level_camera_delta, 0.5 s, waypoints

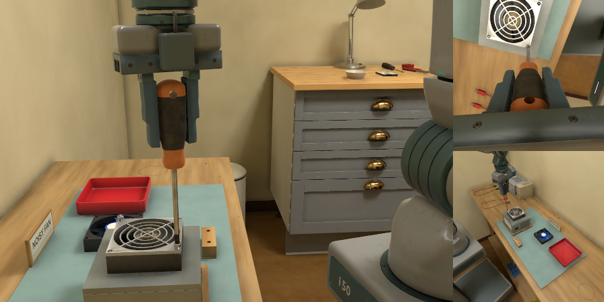R -63 136 491, 1 100 -1, 92 -1 40, 32. Camera 408, 0 30 95, 100 0 0

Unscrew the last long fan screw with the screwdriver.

R498501499501431500490
